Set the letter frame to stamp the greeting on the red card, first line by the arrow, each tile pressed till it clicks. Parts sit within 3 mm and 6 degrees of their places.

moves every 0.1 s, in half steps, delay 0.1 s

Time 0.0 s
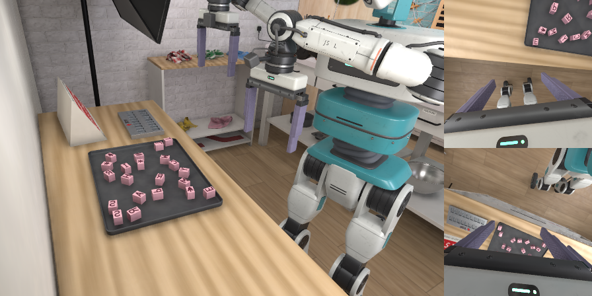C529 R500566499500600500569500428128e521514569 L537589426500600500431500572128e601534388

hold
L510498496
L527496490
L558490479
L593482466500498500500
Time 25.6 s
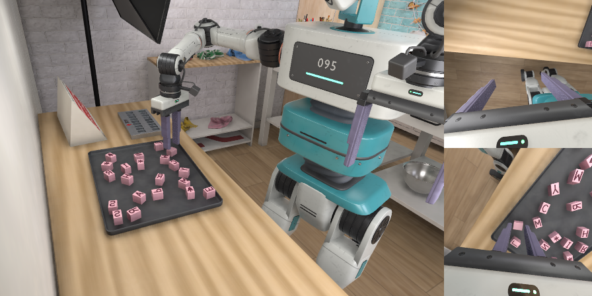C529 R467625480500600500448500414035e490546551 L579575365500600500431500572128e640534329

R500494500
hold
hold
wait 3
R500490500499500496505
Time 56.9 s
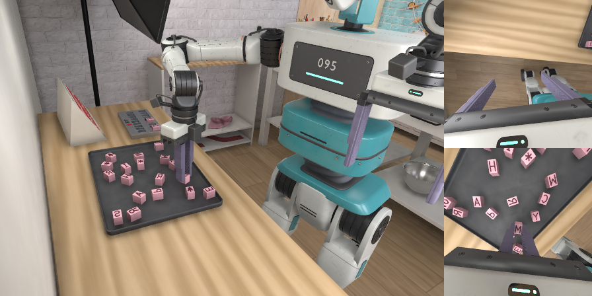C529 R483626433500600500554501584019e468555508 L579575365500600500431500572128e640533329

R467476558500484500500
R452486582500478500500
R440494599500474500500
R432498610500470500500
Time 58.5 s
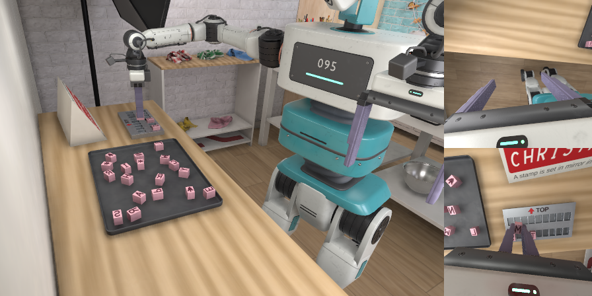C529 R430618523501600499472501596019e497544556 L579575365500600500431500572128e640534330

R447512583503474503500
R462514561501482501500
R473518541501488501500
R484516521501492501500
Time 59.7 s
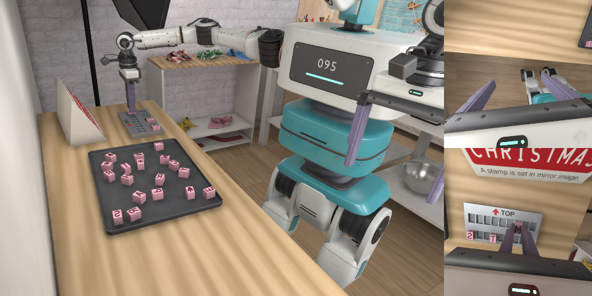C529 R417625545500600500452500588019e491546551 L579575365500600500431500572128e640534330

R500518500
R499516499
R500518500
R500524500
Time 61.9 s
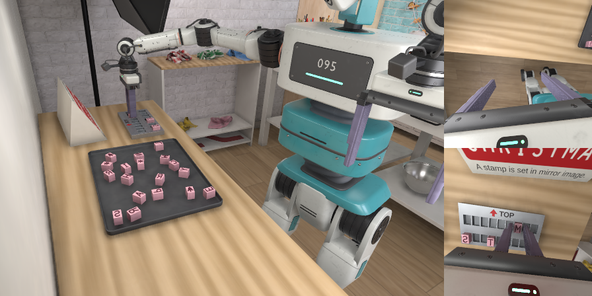C529 R417628545500600500452500588030e491546551 L579575365500600500431500572128e640534330

R506466475500492500512
R507476451501486499500
R512484427501478499500
R516492400500470500500
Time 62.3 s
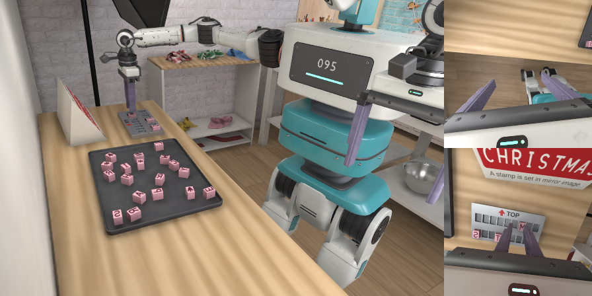C529 R418621539500600500447500585030e492545552 L579575365500600500431500572128e640534329

R517496384499466499500
R517498376499464499500
R513500374499462499500e465508465
R510500374500462500500e462506456
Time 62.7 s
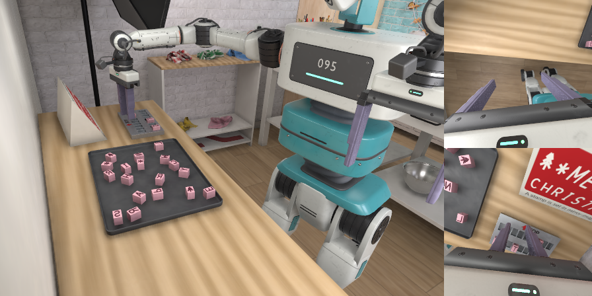C529 R421619519500600500430500571042e488546549 L579575365500600500431500572128e640534329

R510502374500464500500e458506449
R510502374499464499500e456510439
R508500374499462499500e456508431
R505500374500462500500
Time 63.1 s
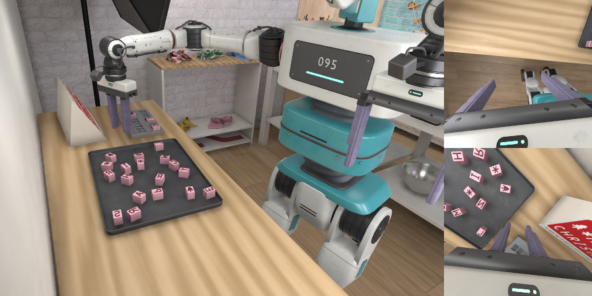C529 R423619487500600501411500546042e479548537 L579575365500600500431500572128e640533330

R502502377499464501500
R500508390497468500500
R499512408500474500500
R499518434500480500500
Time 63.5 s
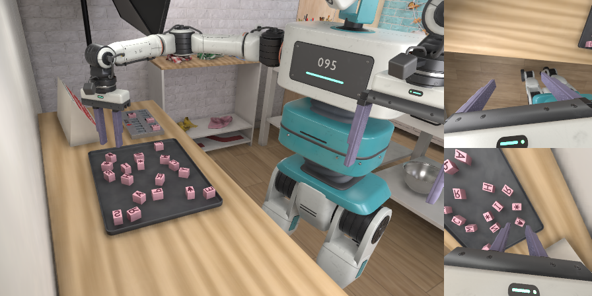C529 R423620461500600500402500520042e471550519 L579575365500600500431500572128e640533329

R500520455499486501500
R500520477
R500516489499498501500
hold
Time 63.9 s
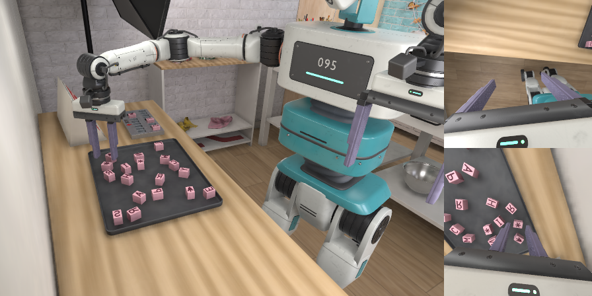C529 R423624450500600500400500509042e468552510 L579575365500600500431500572128e640533329

R500502500
hold
hold
hold
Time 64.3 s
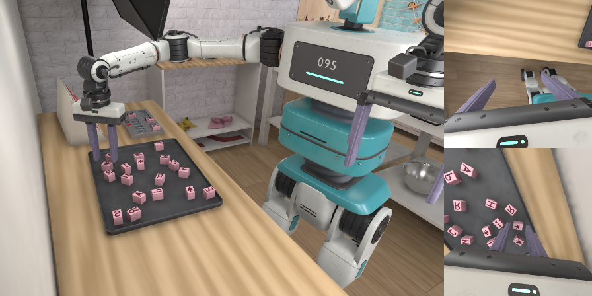C529 R423625450500600500400500509042e468552510 L579575365500600500431500572128e640533330

R500514500
R500526500
R500526500
R500522500
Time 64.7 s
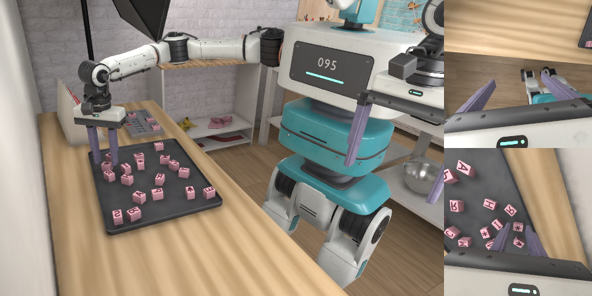C529 R423629450500600500400500509042e468553510 L579575365500600500431500572128e640533329

R500514500
R500508500500500500460
R500502500500500500460
R500500500500498500460
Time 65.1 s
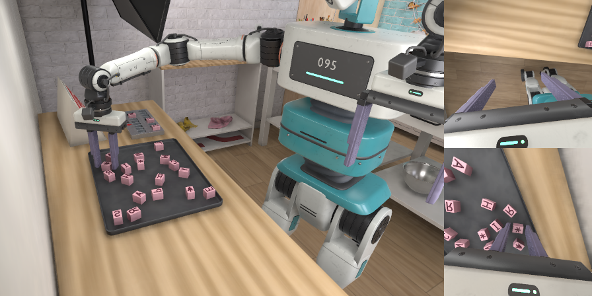C529 R423631450500600500400500509042e468555510 L579575365500600500431500572128e640533329

hold
hold
R500500500500500500490
R500498500500502500490
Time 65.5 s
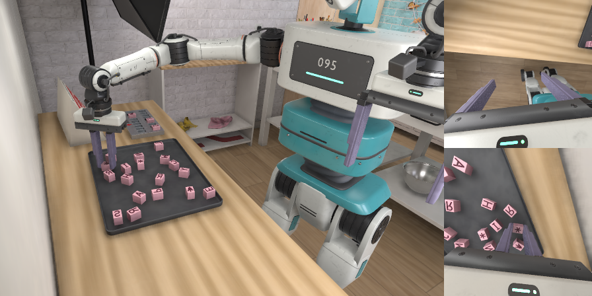C529 R423631450500600500400500508027e468555510 L579575365500600500431500572128e640533329

R500482500500502500490
R500462500
R501452507500504500500
R501454518501512499500
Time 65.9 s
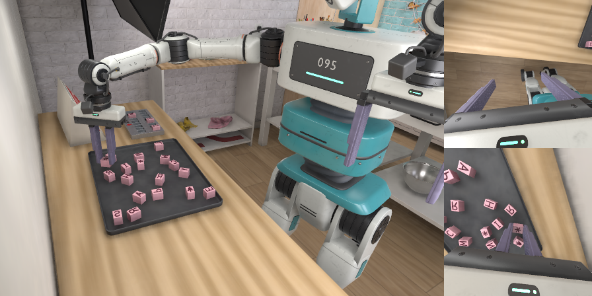C529 R423627450500600500400500509027e468553510 L579575365500600500431500572128e640533330

R500464542500530497500
R501474569499550499500
R501486598500570500500
R501494617500584500500
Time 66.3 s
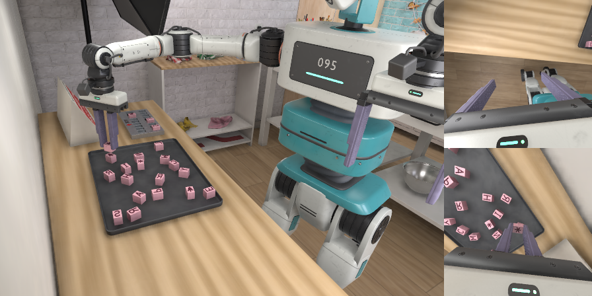C529 R423619459500600500405500531027e470550518 L579575365500600500431500572128e640533329

R497498630500594500500
R494500636501598499500
R491500639501600499500
R488500639501602499500
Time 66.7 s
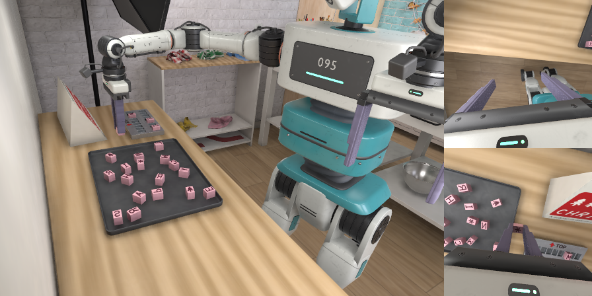C529 R423618490500600500455500589027e479548537 L579575365500600500431500572128e640533330

R484500637500602500500
R481500637500600500500
R478500637500600500500
R477502636503598500500
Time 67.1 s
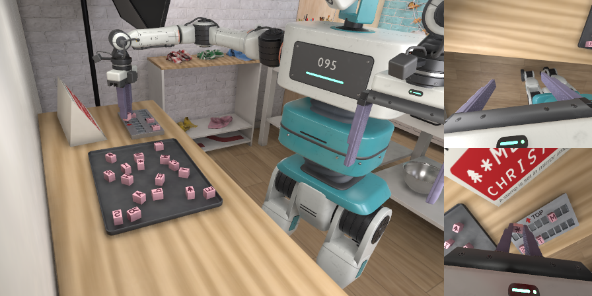C529 R420618521500600499530501595027e488546549 L579575365500600500431500572128e640533330

R476506620503588500500
R477512599503574500500
R483516571501554501500
R487518547501534501500
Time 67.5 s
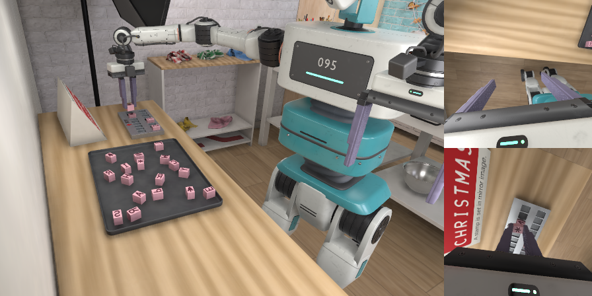C529 R415620545501600499580500559027e490545550 L579575365500600500431500572128e640533330

R493516527503518500500
R496512513503508500500
R497508503
R500504500500500500500
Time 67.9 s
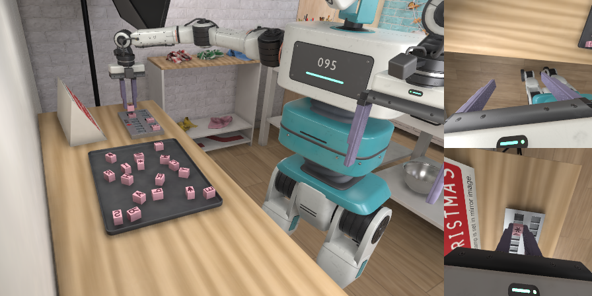C529 R414623550500600500587500549027e488546549 L579575365500600500431500572128e640533330

hold
hold
hold
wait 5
R500510500
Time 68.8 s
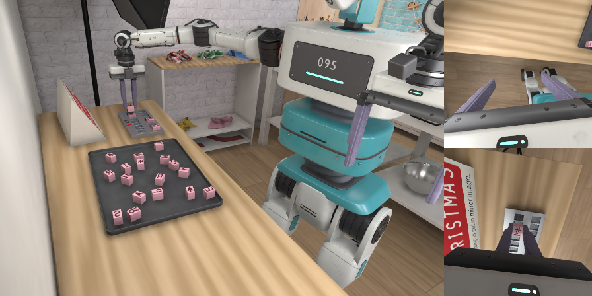C529 R414623551500600500587500549027e488546549 L579575365500600500431500572128e640533329

R500520500
R500520500
R500516500
R500516500
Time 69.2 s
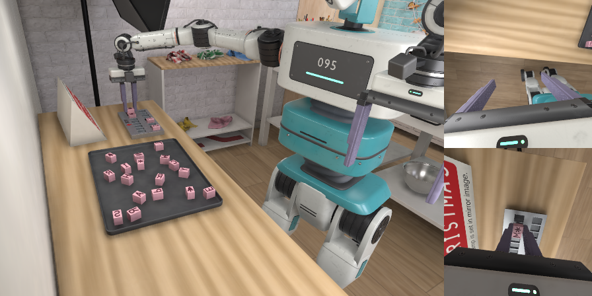C529 R414627550500600500587500549027e488547548 L579575365500600500431500572128e640533330

R500518500
R500524500
R500528500
R500524500500500500500
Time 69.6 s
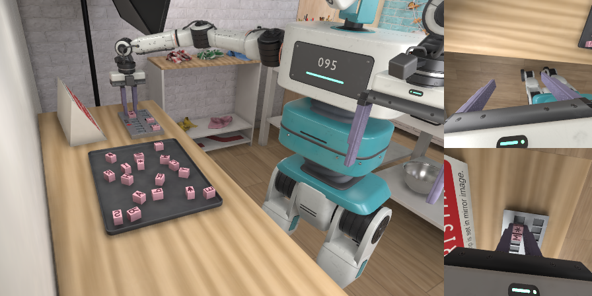C529 R414630551500600500587500549027e487547548 L580575365500600500431500572128e640533329

R500522500
R500510500
R500498500
R500496500
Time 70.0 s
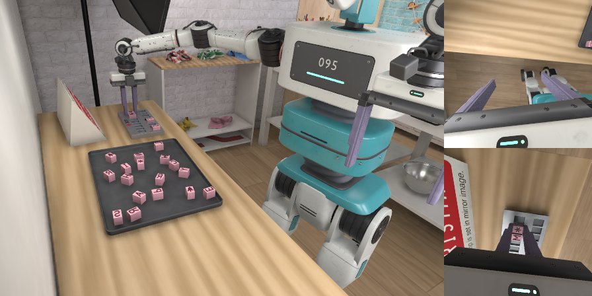C529 R414630551500600500587500548027e487548547 L580575365500600500431500572128e640533330

R500494500
hold
hold
R500494500500500500511
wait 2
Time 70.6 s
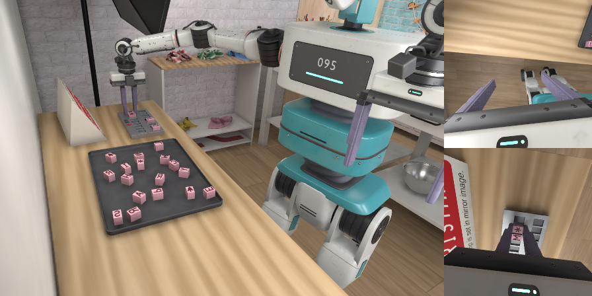C529 R414630550500600500587500549027e488547548 L579575365500600500431500572128e640533329

hold
hold
hold
R500492500
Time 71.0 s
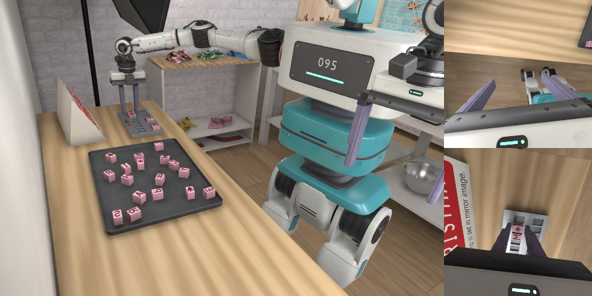C529 R414629551500600500587500548038e488547548 L579575365500600500431500572128e640533329

R500472500
R503462494500496500500
R507464482500488500500
R511470460500472500504
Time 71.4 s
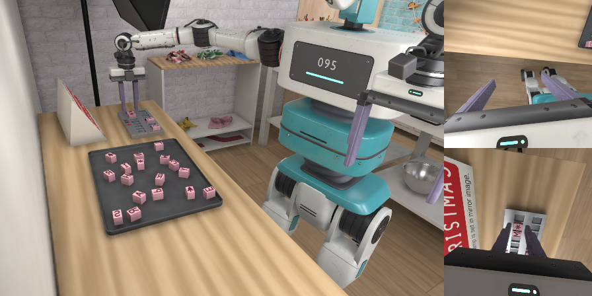C529 R414625550500600500587500549038e489546549 L579575365500600500431500572128e640533329

R517478435501454499500
R522488408501436499500
R524494383500420500500
R525498369499410499500
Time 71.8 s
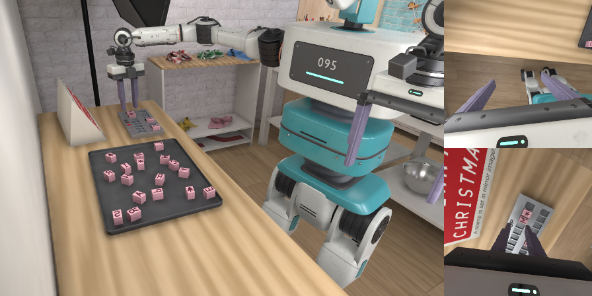C529 R417620536500600501566500575042e491545551 L579575365500600500431500572128e640533329

R522500366499408499500
R517502364499408499500
R513500366499408499500
R509500364499408499500
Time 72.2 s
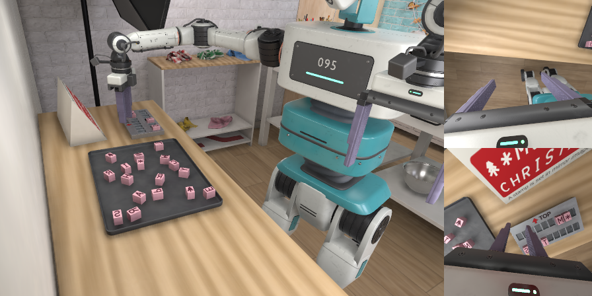C529 R421619511500600501511499599042e486547546 L579575365500600500431500572128e640533329

R506502364499408499500e452514429
R502506374500414500500
R499508391499426501500
R500516415499442499500
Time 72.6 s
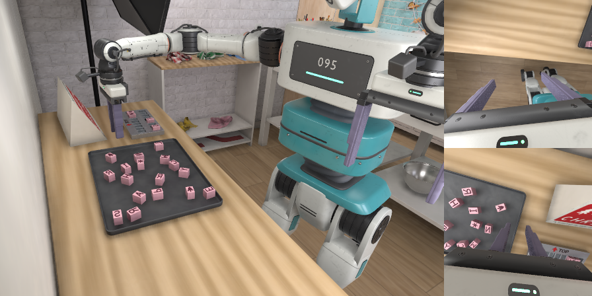C529 R422620478500600501438500579042e476551531 L579575365500600500431500572128e640533329

R497520441499458499500
R497522463499474501500
R499518482499488501500
R499512493
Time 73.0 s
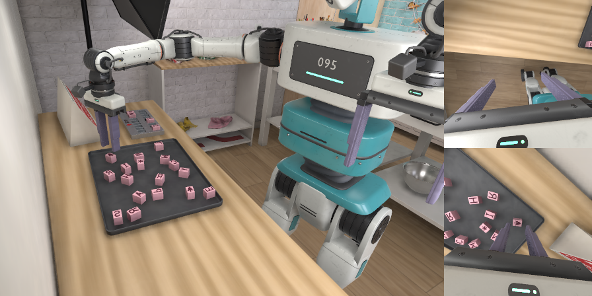C529 R422624464500600500416500554042e471554521 L579575365500600500431500572128e640533329

hold
R500502500500500500500
hold
hold
hold
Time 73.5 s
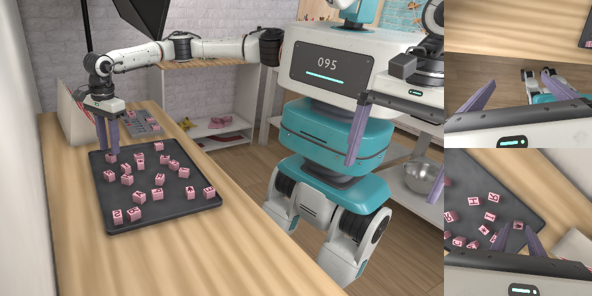C529 R422625463500600500415500552042e471554520 L579575365500600500431500572128e640533330

R501512501
R501524501
R500526500
R499522499
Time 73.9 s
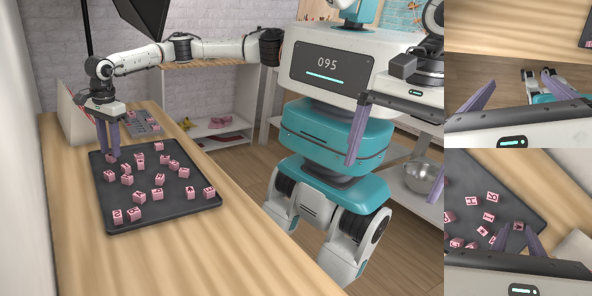C529 R422629463500600500415500552042e471555520 L579575365500600500431500572128e640533329

R500514500
R500508500500498500460
R500502500500498500460
R500500500500500500460
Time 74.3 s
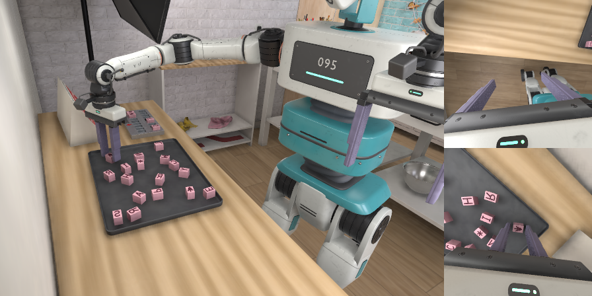C529 R422631463500600500414500552042e471556519 L579575365500600500431500572128e640533330

hold
R500500500500500500472
hold
R500498500
R500480500
R500462500
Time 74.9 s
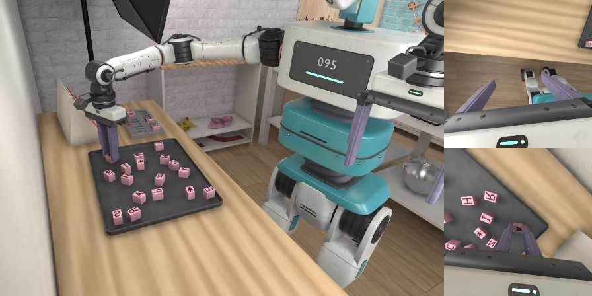C529 R422631463500600500414500552027e471556519 L579575365500600500431500572128e640533330

R501454507500498500500
R501454518500496500500
R503464540500488500500
R503474562500480500500
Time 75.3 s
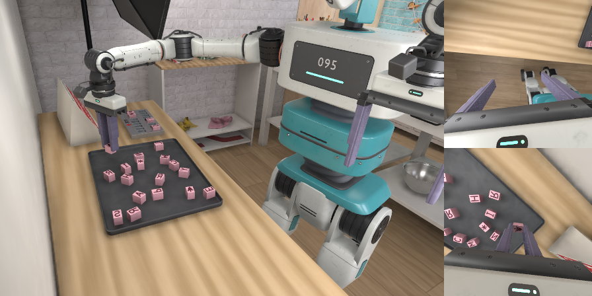C529 R422622465500600500414500550027e472553522 L579575365500600500431500572128e640533330

R504486589500472500500
R501494609501464499500
R497498622500460497500
R495500626499460499500
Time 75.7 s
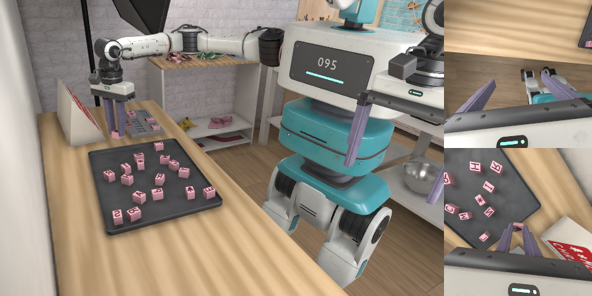C529 R423618483499600500405499531027e478550535 L579575365500600500431500572128e640533330

R490500629500460500500
R487500629503460500500
R481500629503458500500
R477500627500458500500
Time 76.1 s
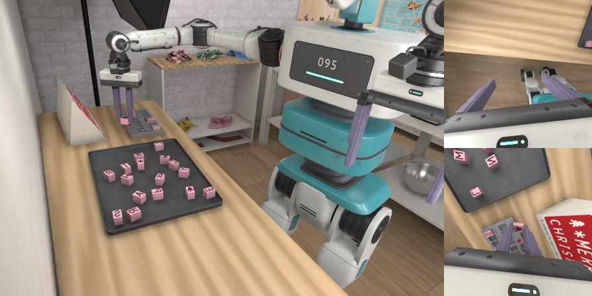C529 R421618511500600500400500501027e487546547 L579575365500600500431500572128e640533330

R474500627500458500500
R470502623501458501500
R470506609501462501500
R473512589503470500500
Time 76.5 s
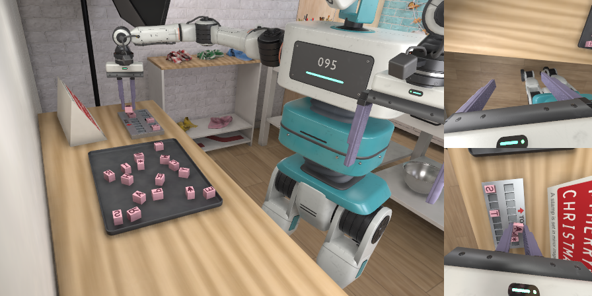C529 R416618539500600499405500470027e490545550 L579575365500600500431500572128e640533330

R477516565503478500500
R483518542501484501500
R490516521501490501500
R496512510
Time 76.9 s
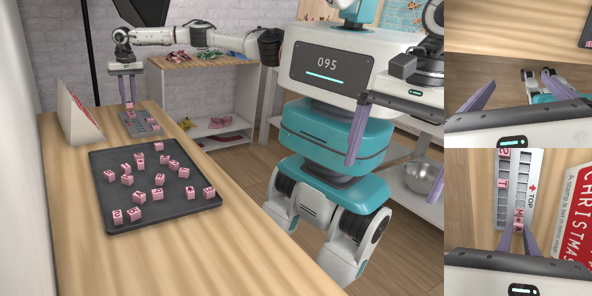C529 R411622555501600499411500454027e485547546 L579575365500600500431500572128e640533330

hold
R500502500
hold
hold
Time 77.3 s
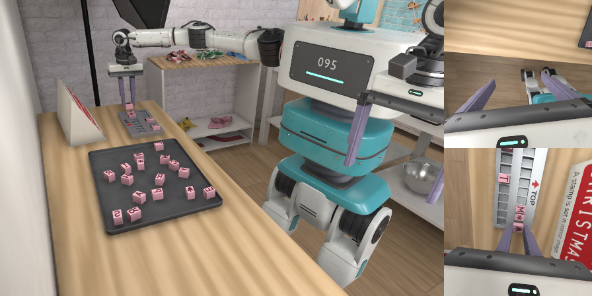C529 R411623556500600500412500452027e485548545 L579575365500600500431500572128e640533330

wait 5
R500512500500498500500
R500522500
R499522499
R500516497
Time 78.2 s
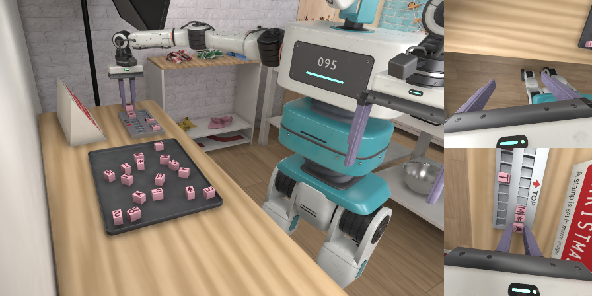C529 R411626556500600500413500452027e484549544 L579575365500600500431500572128e640533330

R501516499
R500518500
R500524500
R500528500
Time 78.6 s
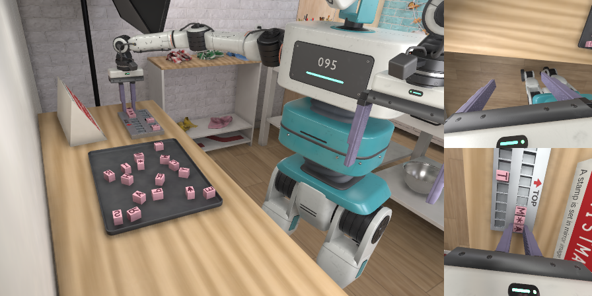C529 R411629556500600500413500451027e484550544 L579575365500600500431500572128e640533330

R500524500
R500522500
R500510500
R500498500
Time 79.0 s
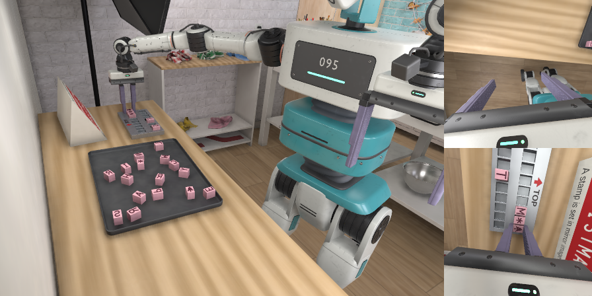C529 R411630556499600500412499452027e484550543 L580575364500600500431500572128e640533329

R500496500
R501496501500500500500
hold
hold
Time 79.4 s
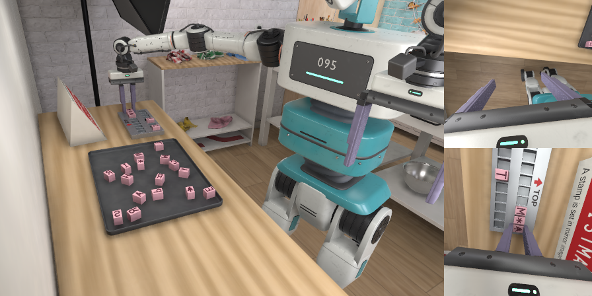C529 R411630556500600500413500452027e484550544 L579575365500600500431500572128e640533329

R500496500500500500511
hold
hold
hold
R501496499
